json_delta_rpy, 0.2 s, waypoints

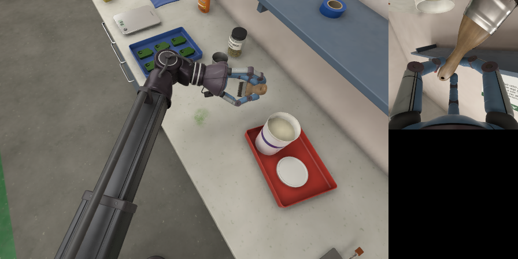R 529 -794 1176, -59 -80 -14, 60 -55 59, 34, tips 0 -25 147, 21 11 145, -22 14 145. Camera 321 -469 1607, 37 -23 -90, -49 -87 2

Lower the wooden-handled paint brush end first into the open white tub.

{"arm": {"position": {"x": -24.2, "y": -16.2, "z": 27.6}, "rotation": {"roll": 1.3, "pitch": 12.1, "yaw": 3.5}, "grip": 0.13, "thumb": {"thumb_x": 0.0, "thumb_y": 15.1, "thumb_z": -6.0}, "index": {"index_x": -1.5, "index_y": -8.6, "index_z": -2.2}, "middle": {"middle_x": 2.8, "middle_y": -10.3, "middle_z": -2.4}}}
